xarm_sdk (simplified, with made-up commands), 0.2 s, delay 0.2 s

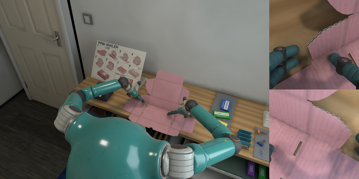R 573 -131 843, 45 30 -84, 48 -88 -6, 126, tips 0 -75 145, 12 73 147, -12 77 145. L 599 166 844, 44 -30 -85, -51 -86 5, 48, tips 0 33 145, 12 -32 147, -12 -33 146. Base. Camera -424 -283 1890, 68 33 -65, 42 -91 -1
right.set_servo_cartesian([573.5, -130.5, 843.4, -176.1, -32.3, 26.6])
right.set_gripper_position(850)
right.move_thumb(0.0, -75.1, 145.5)
right.move_index(11.5, 73.4, 146.8)
right.move_middle(-11.5, 77.2, 145.4)
left.set_servo_cartesian([599.2, 165.9, 843.8, 176.9, -32.0, -28.8])
left.set_gripper_position(327)
left.move_thumb(0.0, 33.1, 145.3)
left.move_index(11.5, -31.8, 146.5)
left.move_middle(-11.5, -33.0, 146.2)
base.move(0.0, 0.0, 0.0)

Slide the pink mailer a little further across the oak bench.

right.set_servo_cartesian([513.2, -131.2, 836.2, -175.2, -31.7, 26.2])
right.set_gripper_position(812)
right.move_thumb(0.0, -74.9, 145.6)
right.move_index(11.5, 72.9, 146.9)
right.move_middle(-11.5, 71.0, 148.1)
left.set_servo_cartesian([535.8, 167.5, 834.3, 176.0, -31.1, -27.9])
left.set_gripper_position(326)
left.move_thumb(0.0, 33.4, 145.4)
left.move_index(11.5, -31.6, 146.8)
left.move_middle(-11.5, -31.7, 147.0)
base.move(-0.1, 0.1, 0.0)
